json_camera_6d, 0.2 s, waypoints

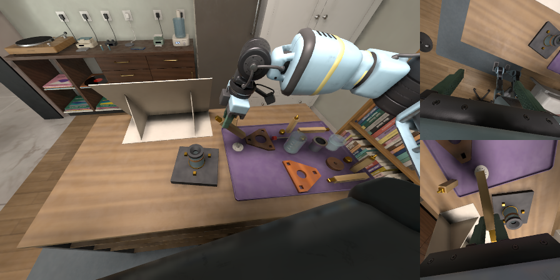R 54 -63 480, -22 57 79, 1 81 -58, 19. L -343 43 121, 0 65 76, 97 -20 17, 110. Base. Camera 503, 0 -65 -76
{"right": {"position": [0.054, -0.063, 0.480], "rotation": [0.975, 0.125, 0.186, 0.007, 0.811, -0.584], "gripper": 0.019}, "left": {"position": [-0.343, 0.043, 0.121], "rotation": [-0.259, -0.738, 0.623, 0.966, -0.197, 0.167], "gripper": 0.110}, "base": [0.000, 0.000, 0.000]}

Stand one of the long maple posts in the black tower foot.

{"right": {"position": [0.030, -0.074, 0.469], "rotation": [0.928, 0.234, 0.289, -0.022, 0.811, -0.585], "gripper": 0.000}, "left": {"position": [-0.343, 0.043, 0.121], "rotation": [-0.259, -0.737, 0.624, 0.966, -0.197, 0.168], "gripper": 0.110}, "base": [0.000, 0.000, 0.000]}
